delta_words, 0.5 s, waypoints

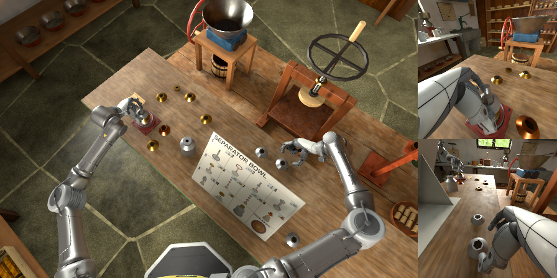R 370 1106 404, -41 86 -30, -56 2 83, 38, tips 13 14 127, 16 88 129, 7 47 80, -11 43 71. L -321 1063 618, 49 87 4, 12 -2 -99, 31, tips 14 -18 124, 17 -82 124, 7 -49 68, -11 -47 60. Base. Camera 1155, 0 91 41, 100 0 0

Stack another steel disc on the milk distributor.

R right 0 open 1t500500500i500501501m500500500r500501499 L down 24 cw 1 open 1t500501501i500499501m500501501r500501500 B500500500
